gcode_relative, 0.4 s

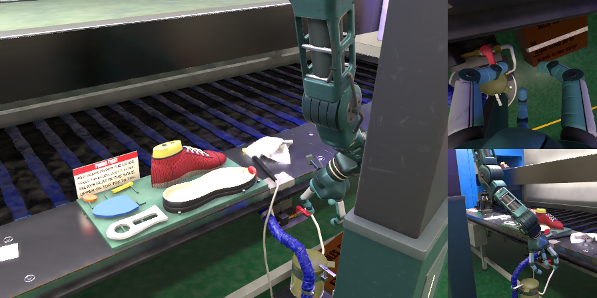R 162 -324 726, 14 -27 -95, -81 -58 4, 60, tips 0 -38 152, 33 19 152, -33 19 152. Base. Camera -250 583 1400, 58 -68 -45, -76 -65 0

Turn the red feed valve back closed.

G91 G1 X10.3 Y20.6 Z-0.5 A-3.3 B-3.3 C7.3 S59.9
